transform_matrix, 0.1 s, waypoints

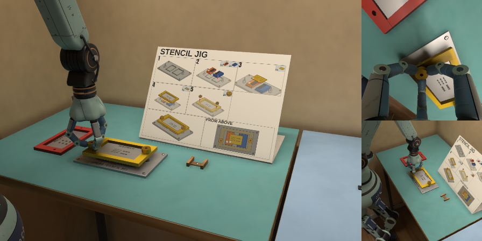R 256 214 36, 0 0 -100, 96 -29 0, 19, tips 0 -18 132, 14 10 132, -15 9 132. Base. Camera 187 -675 457, 33 87 -38, 93 -36 -2
matrix: 0.289 0.957 0.002 0.256 0.957 -0.289 0.000 0.214 0.000 0.002 -1.000 0.036; gripper: 0.019; thumb: 0.000 -0.018 0.132; index: 0.014 0.010 0.132; middle: -0.015 0.009 0.132
base: 0.000 0.000 0.000

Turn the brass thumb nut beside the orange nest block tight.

matrix: 0.864 0.504 0.000 0.255 0.504 -0.864 0.001 0.214 0.000 -0.001 -1.000 0.037; gripper: 0.005; thumb: 0.000 -0.010 0.127; index: 0.003 0.002 0.124; middle: -0.004 0.002 0.124
